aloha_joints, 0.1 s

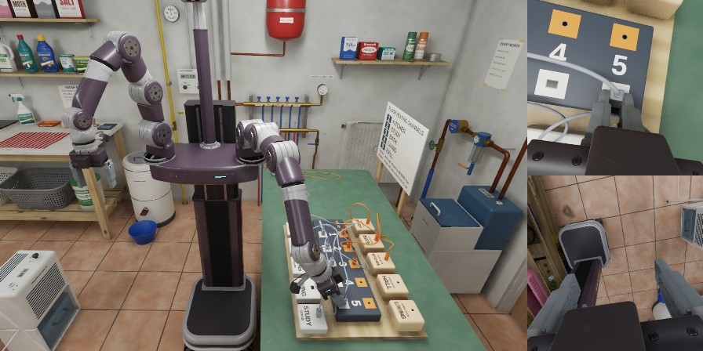R joints 31 1 8 131 0 40 -31, 285 -325 318, 0 0 -100, 0 -100 0, 94. L joints 19 75 4 65 126 -38 -63, 540 468 71, 1 53 -85, 100 2 2, 15. Torso joints 893. Base. Camera 1136 230 823, -88 0 -48, 0 100 1
[0.328, 1.302, 0.064, 1.136, 2.204, -0.665, -1.104, 0.16, 0.543, 0.018, 0.138, 2.288, 0.000, 0.695, -0.543, 1.00, 0.893, 0.000, 0.000, 0.000]

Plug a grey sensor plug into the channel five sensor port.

[0.334, 1.319, 0.061, 1.126, 2.224, -0.655, -1.125, 0.00, 0.538, 0.019, 0.136, 2.286, -0.002, 0.699, -0.537, 1.00, 0.893, 0.000, 0.000, 0.000]
